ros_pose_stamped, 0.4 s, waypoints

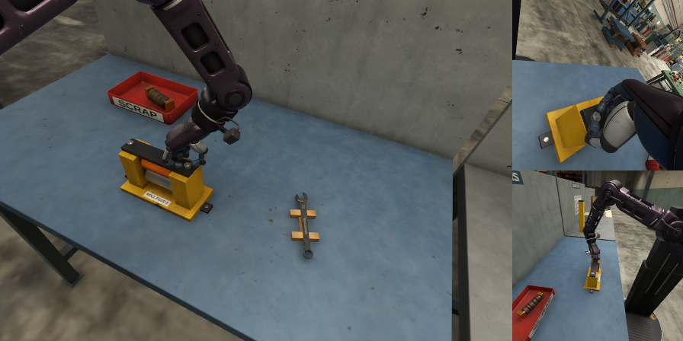R 10 -503 122, 0 -1 -100, 74 67 -1, 7, tips 14 25 90, 15 53 91, 5 37 55, -8 35 48, -18 35 44. Base. Camera -327 -205 573, 34 -60 -72, -84 -54 5
pose: {position: {x: 0.0098, y: -0.5029, z: 0.1218}, orientation: {x: 0.407, y: 0.913, z: -0.005, w: 0.002}}
gripper: {position: 0.0075}
thumb: {thumb_x: 0.0143, thumb_y: 0.0247, thumb_z: 0.0902}
index: {index_x: 0.0150, index_y: 0.0528, index_z: 0.0915}
middle: {middle_x: 0.0053, middle_y: 0.0367, middle_z: 0.0547}
ring: {ring_x: -0.0081, ring_y: 0.0349, ring_z: 0.0481}
little: {little_x: -0.0184, little_y: 0.0346, little_z: 0.0437}
base: {forward: 0.0000, left: 0.0000, turn_left: 0.000}

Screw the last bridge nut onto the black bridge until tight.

pose: {position: {x: 0.0089, y: -0.5000, z: 0.1218}, orientation: {x: -0.055, y: 0.998, z: -0.004, w: -0.001}}
thumb: {thumb_x: 0.0147, thumb_y: 0.0255, thumb_z: 0.0901}
index: {index_x: 0.0149, index_y: 0.0534, index_z: 0.0917}
middle: {middle_x: 0.0053, middle_y: 0.0367, middle_z: 0.0597}
ring: {ring_x: -0.0081, ring_y: 0.0344, ring_z: 0.0521}
little: {little_x: -0.0185, little_y: 0.0339, little_z: 0.0466}
base: {forward: 0.0001, left: 0.0001, turn_left: 0.000}
